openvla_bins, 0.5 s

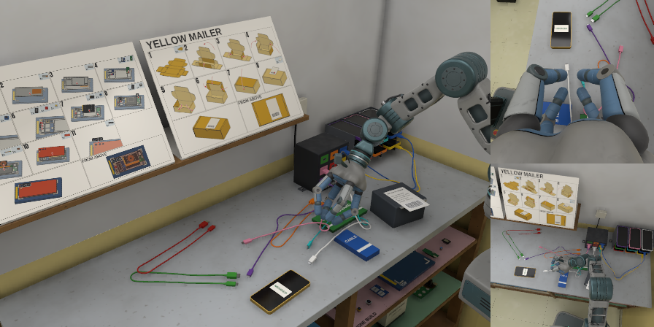R 225 139 1316, -50 86 -8, -10 3 99, 32, tips 0 -25 158, 25 0 158, 0 26 158, -26 0 158. Base. Camera 854, -1 -88 -47

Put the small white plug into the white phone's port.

121 163 129 128 110 118 51 128 128 128 128 128 128 128 128 128 128 128 128 128 128 128
